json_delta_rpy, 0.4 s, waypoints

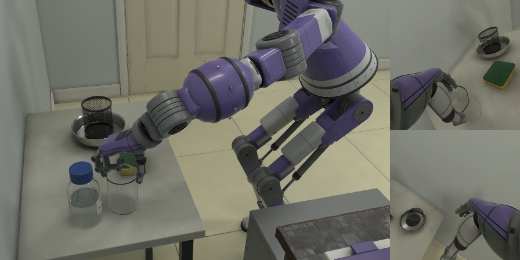R 581 -25 374, 0 0 -100, 100 0 0, 96, tips 15 -12 123, 21 106 124, 4 106 125, -13 107 122. L 663 431 96, 4 -3 -100, -85 53 -5, 64, tips 15 -8 125, 24 -87 125, 6 -87 125, -10 -40 62. Camera 740 1205 716, -25 -80 -55, -96 27 4

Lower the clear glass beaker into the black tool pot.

{"right": {"position": {"x": -0.3, "y": -0.1, "z": 0.0}}, "left": {"position": {"x": -0.7, "y": -10.6, "z": 52.0}, "grip": 0.51, "thumb": {"thumb_x": 1.0, "thumb_y": -14.0, "thumb_z": -1.0}, "index": {"index_x": -1.2, "index_y": 8.4, "index_z": 0.4}, "middle": {"middle_x": 0.0, "middle_y": 7.4, "middle_z": 0.0}, "ring": {"ring_x": 0.0, "ring_y": -1.0, "ring_z": -4.0}}}
